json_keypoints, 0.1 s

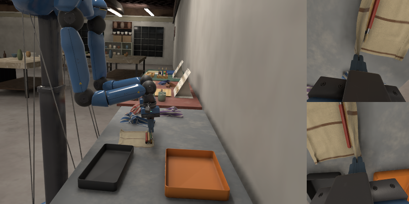R 456 -124 893, 8 1 -100, 99 14 8, 2. L 426 99 892, 9 1 -100, -99 -13 -9, 2. Base. Camera 523 -1439 1342, -4 97 -22, 100 5 4
{"right": {"points": [445.7, -126.1, 1012.5, 444.5, -126.0, 891.9, 466.6, -122.9, 893.8]}, "left": {"points": [415.4, 97.8, 1012.0, 414.7, 97.5, 891.5, 436.6, 100.4, 893.4]}, "base": [0.0, 0.0, 0.000]}

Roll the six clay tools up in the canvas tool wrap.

{"right": {"points": [431.4, -127.7, 1006.4, 428.4, -127.7, 885.7, 453.8, -124.4, 887.8]}, "left": {"points": [407.3, 96.0, 1006.4, 404.3, 95.9, 885.8, 429.3, 99.1, 887.8]}, "base": [-0.1, 0.2, 0.000]}
